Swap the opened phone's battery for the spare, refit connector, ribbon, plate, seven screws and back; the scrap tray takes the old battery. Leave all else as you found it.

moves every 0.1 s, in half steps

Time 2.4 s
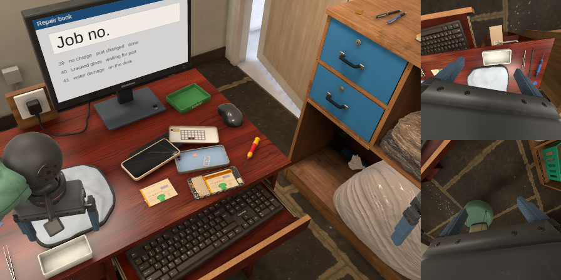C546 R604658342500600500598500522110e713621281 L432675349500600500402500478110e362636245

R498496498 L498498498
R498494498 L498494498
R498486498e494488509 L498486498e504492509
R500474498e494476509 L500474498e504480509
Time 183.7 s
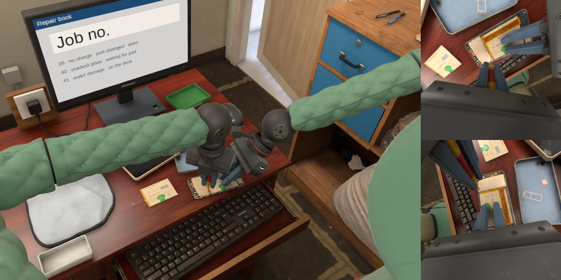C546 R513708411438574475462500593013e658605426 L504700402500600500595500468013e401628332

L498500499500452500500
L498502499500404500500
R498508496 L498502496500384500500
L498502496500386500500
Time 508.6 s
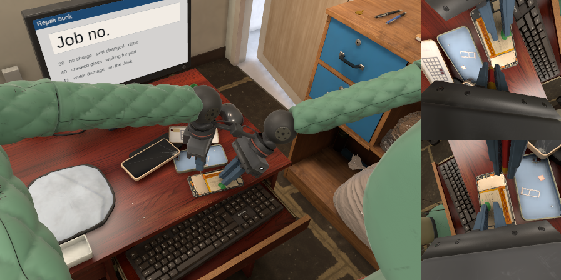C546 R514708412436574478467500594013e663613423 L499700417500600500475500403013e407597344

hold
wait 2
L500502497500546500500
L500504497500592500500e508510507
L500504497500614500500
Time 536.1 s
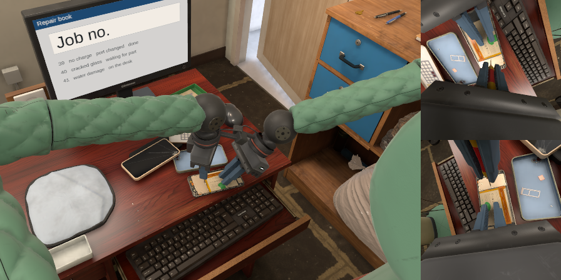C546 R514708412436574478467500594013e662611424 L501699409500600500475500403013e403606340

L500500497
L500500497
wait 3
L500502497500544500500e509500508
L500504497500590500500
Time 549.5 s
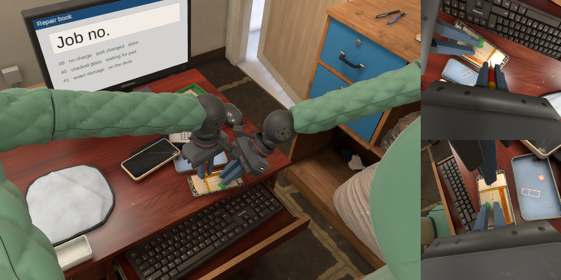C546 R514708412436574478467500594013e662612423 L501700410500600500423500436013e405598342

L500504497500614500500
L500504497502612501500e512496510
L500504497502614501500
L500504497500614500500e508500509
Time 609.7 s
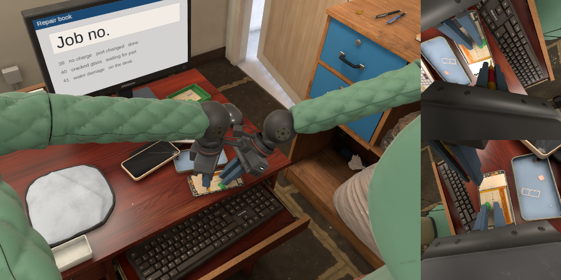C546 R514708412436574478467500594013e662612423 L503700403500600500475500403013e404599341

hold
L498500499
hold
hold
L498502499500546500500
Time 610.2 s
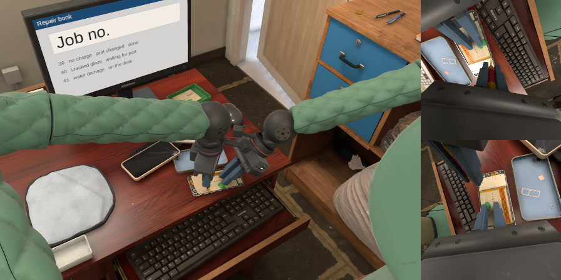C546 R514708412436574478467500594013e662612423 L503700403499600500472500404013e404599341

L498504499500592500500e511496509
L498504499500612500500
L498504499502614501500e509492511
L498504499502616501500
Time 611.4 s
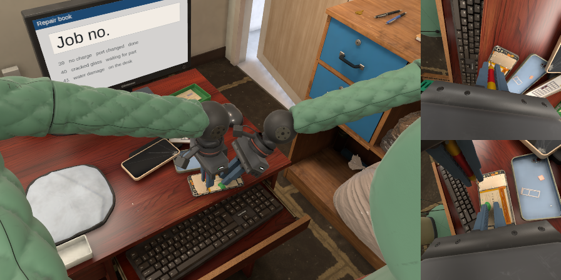C546 R514708412436574478467500594013e662612423 L503700403501600500459500591013e406590343

L500504497502614501500e509498508
L498504499500616500500
L498504499500616500500e508504507
L498504499502614501500
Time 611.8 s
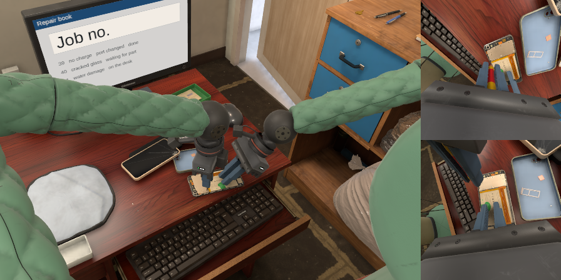C546 R514708412436574478467500594013e662612423 L503700403501600499539500592013e407589343

L500504497502612501500e511498509
L498504499500614500500
L498504499500612500500e509504508
L498504499500616500500
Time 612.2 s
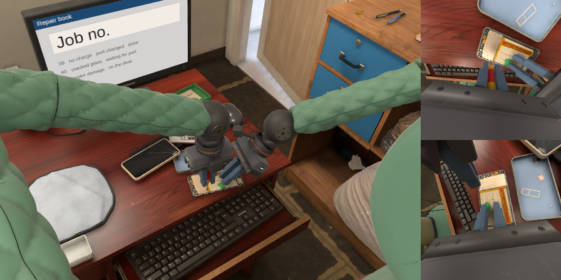C546 R514708412436574478467500594013e662612424 L503700403500600499594500535013e408587344

L498504499503614500500e508502507
L498504499503610500500
L500504497502572501500
L500504497500530500500
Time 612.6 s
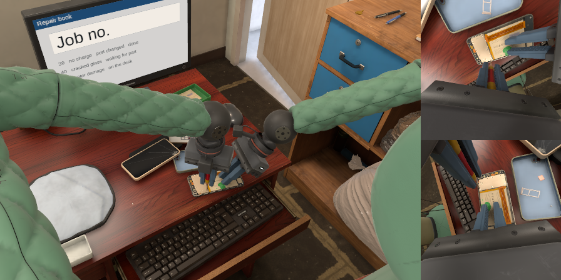C546 R514708412436574478467500594013e662612424 L503700403500600500597500475013e409586344

L498504499500508500500
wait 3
L500500497
L500494497500492500500
L500494497500454500500e505502504
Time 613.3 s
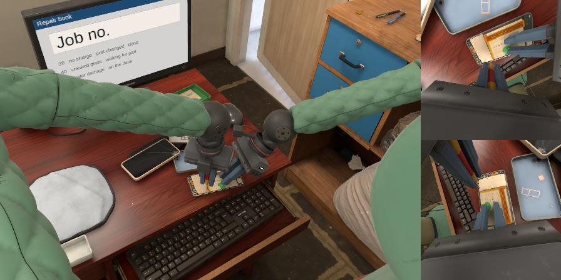C546 R514708412436574478467500594013e662612424 L503700403500600499596500474013e408586344

L501494498500414500500
L501496498500394500500e505508504
L500496497500386500500
L500496497500390500500
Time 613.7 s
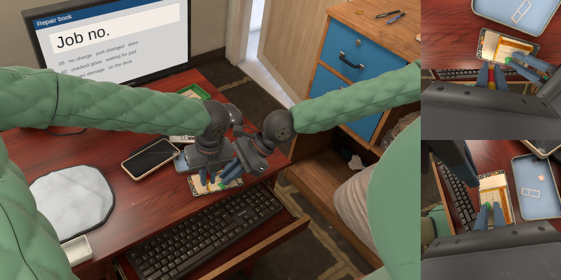C546 R514708412436574478467500594013e662612423 L503699403500600499590500543013e408586344

L498496499500388500500e503514503
L498500499500386500500
L500498497500386500500
L500496497500388500500e499514502
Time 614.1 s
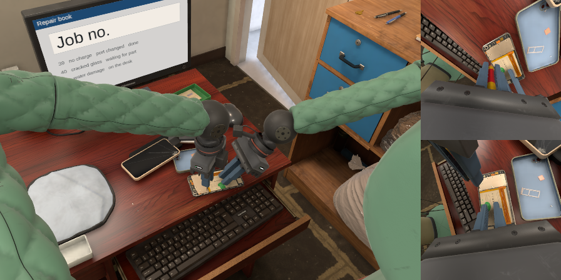C546 R514708412436574478467500594013e663613423 L503699403501600500530500595013e407588343

L500498497500388500500
L500498497500386500500e505512504
L500500497500386500500
L500496500500388500500e500514503
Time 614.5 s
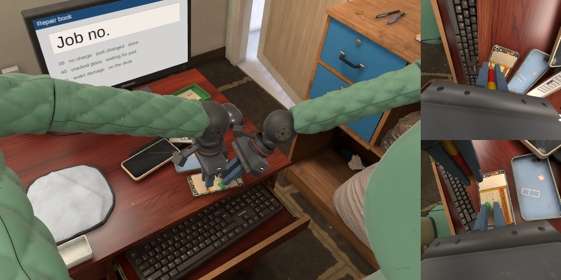C546 R514708412436574478467500594013e663613423 L503700403501600500460500592013e407589343

L498496499500386500500
L498498499500386500500e502516501
L498502496500388500500
L500496497500388500500e503518503
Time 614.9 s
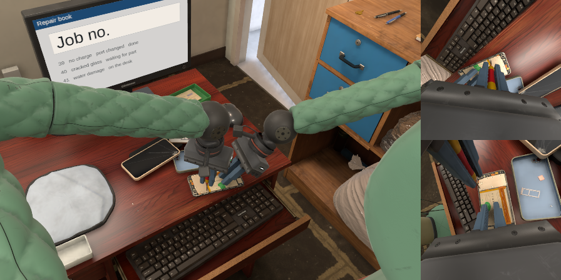C546 R514708412436574478467500594013e663613423 L503700403500600501406500534013e406592342

L498494499500386500500
L500498497500388500500e500518503
Re488506505 L500500497501388498500
L501496498501386498500e502516501
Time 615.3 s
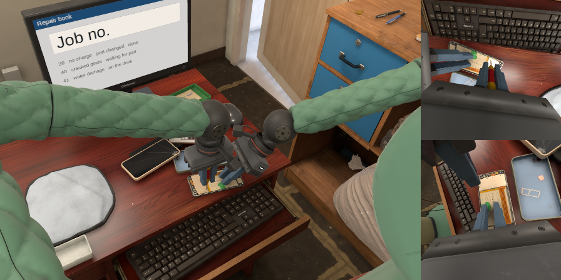C546 R514708412436574478467500594013e662611424 L503699404500600501417500445013e405593342

L500502494498388499500
L498494499500392500500e502514501
L500500497500430500500
L500500497502472501500
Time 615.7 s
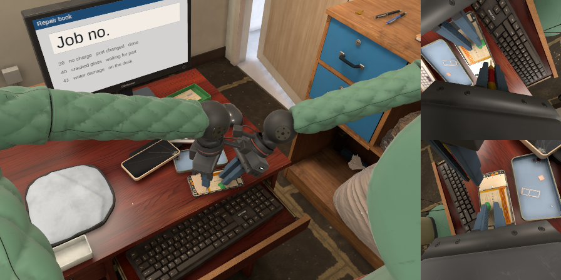C546 R514708412436574478467500594013e662612423 L503699403500600500473500404013e404596341

L498500499
L498500499
L501500498
hold
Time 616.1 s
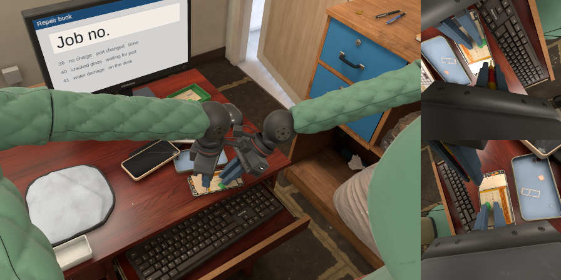C546 R514708412436574478467500594013e662612423 L503700403499600500475500403013e405596341

L501500498500500500500
hold
hold
L500498497
L500496497
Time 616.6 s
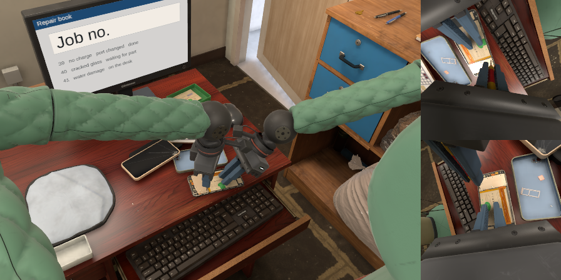C546 R514708412436574478467500594013e662612423 L503700403499600500476500403013e405596341

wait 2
L501498498
L501500498
hold
L500500497
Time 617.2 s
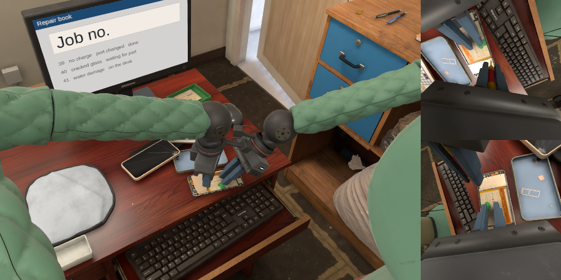C546 R514708412436574478467500594013e662612423 L503700403499600500475500403013e405596342

hold
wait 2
L498504499500546500500
L498506499500592500500e508500509
L498506499500612500500
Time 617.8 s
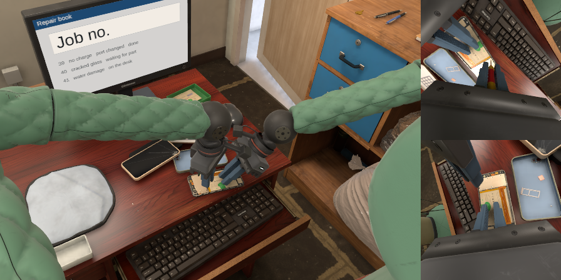C546 R514708412436574478467500594013e662612423 L503700403499600500455500411013e405595342

L498506499500612500500e509492508
L498506499500614500500
L498506499500614500500e509494508
L500506497502616501500
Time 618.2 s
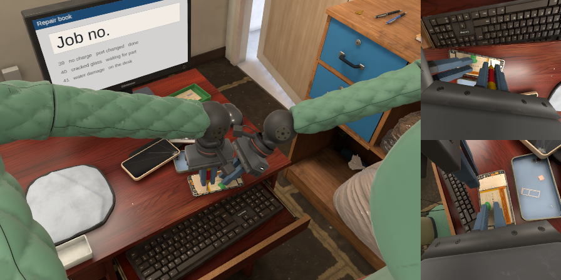C546 R514708412436574478467500594013e662612423 L503700403500600500402500482013e406592342

L500506497502614501500
L500506497500612500500e508500507
L498506499498616499500
L498506499500616500500e508500507
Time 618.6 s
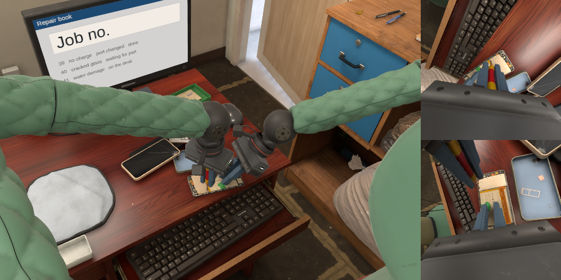C546 R514708412436574478467500594013e662612423 L503700403500600500420500560013e407590343

L500506497501614498500
L500506497501592498500e506502505
L498506499500552500500
hold
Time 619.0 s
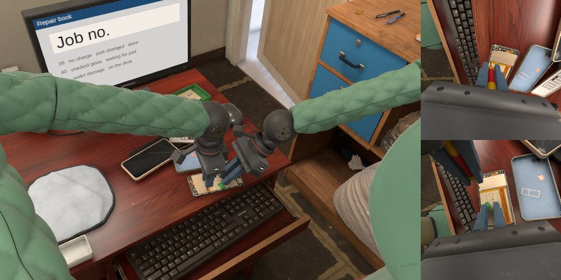C546 R514708412436574478467500594013e662612423 L504700403500600499470501596013e408588344

hold
L500506497503546500500
L500506497501592498500e506508505
L498506499501612498500
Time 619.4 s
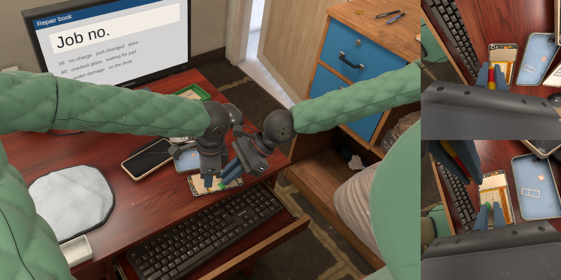C546 R514708412436574478467500594013e662612423 L504700403500600500503500600013e408588344

L498506499500612500500e509504508
L498506499502616501500
L498506499503614500500e508504507
L498506499501580498500
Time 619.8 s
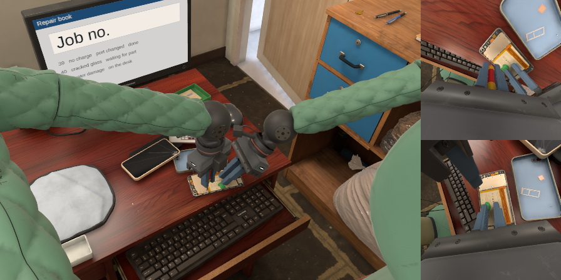C546 R514708412436574478467500594013e662612423 L504700403500600499574501567013e409586344

L498506499500538500500
hold
hold
hold
hold
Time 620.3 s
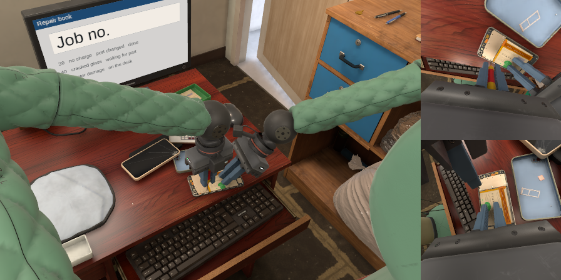C546 R514708412436574478467500594013e662612423 L504700403500600499584501554013e409586344

L500506497501546498500
L500506497501590498500e508506507
L498506499500612500500
L498506499500610500500e509506508
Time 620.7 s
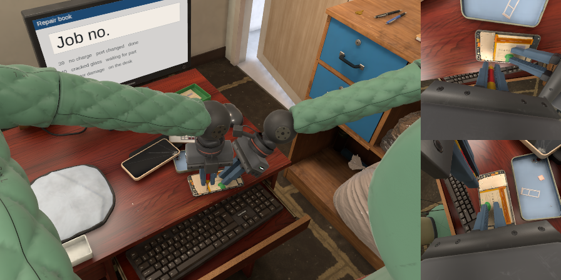C546 R514708412436574478467500594013e662612423 L503700403500600499600500505013e409585345

L498506499501574498500
L500506497501534498500
hold
hold
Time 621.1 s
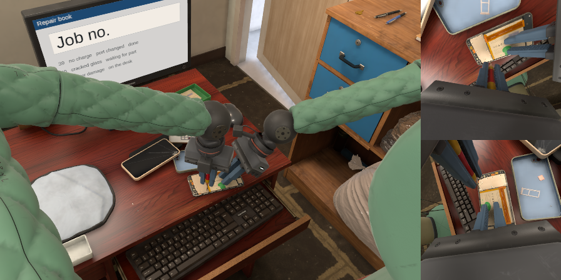C546 R514708412436574478467500594013e662612423 L503700403500600499596500472013e409585345

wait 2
L500500497
L500494497500492500500
L500494497500454500500
L498494499500412500500e503506503
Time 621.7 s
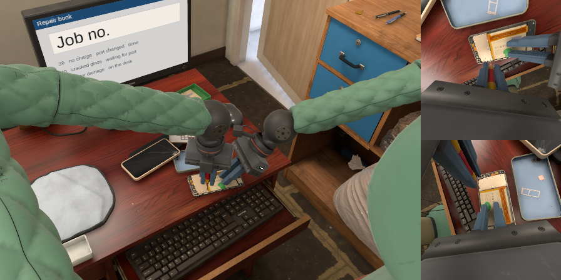C546 R514708412436574478467500594013e662612423 L503700403500600499600500494013e409585344

L500496497500394500500
L500496497502388501500
L500498497500388500500e497514500
L500498497501388498500
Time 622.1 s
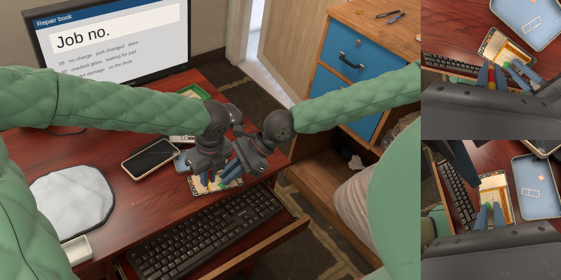C546 R514708412436574478467500594013e662612423 L503699403501600499573500568013e408586344

L500498497500388500500e499512502
L500498497500386500500
L500498500500388500500e505508504
L500500497500386500500
